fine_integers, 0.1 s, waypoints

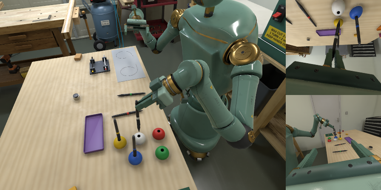R 417 -227 226, 36 93 -7, 93 -35 13, 110. L 597 251 197, 76 -25 -59, 44 88 18, 9. Camera 722 622 635, -25 -66 -70, -92 39 -4
41743,-22651,22626,-14939,-11664,-15206,11000,59749,25078,19709,6001,21245,-519,894

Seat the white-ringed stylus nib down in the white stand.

41726,-22635,22620,-14941,-11669,-15213,11000,60420,26672,18654,3514,21647,-1283,0
